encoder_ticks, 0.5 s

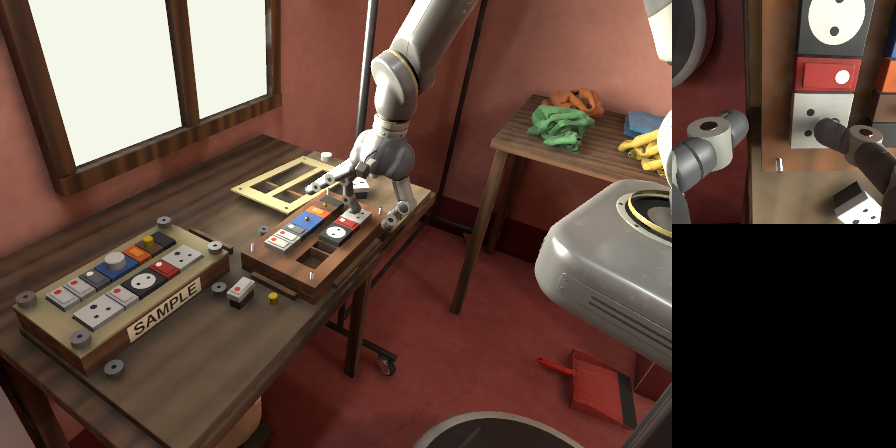R joints -23 29 -12 126 10 26 -27, 497 94 87, 8 3 -100, 95 29 8, 49, tips 0 -39 175, 30 124 157, 0 33 173, -30 124 157. Torso joints 769. Camera 4 662 566, 59 -57 -57, -66 -75 7
1789,2375,1908,3478,2165,2342,1746,49,0,-39,175,30,124,157,0,33,173,-30,124,157,769

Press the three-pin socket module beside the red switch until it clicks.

1784,2395,1903,3463,2152,2373,1746,67,0,-42,175,30,125,157,0,49,183,-30,124,157,767
